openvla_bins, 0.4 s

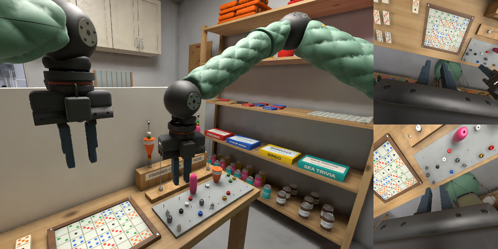R -15 143 467, -2 97 25, 91 -8 40, 19. L -193 61 325, -3 97 25, 77 -14 62, 24. Camera 401, 3 -97 -25

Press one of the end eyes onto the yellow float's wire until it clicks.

125 177 122 127 140 131 45 128 128 128 128 128 128 56
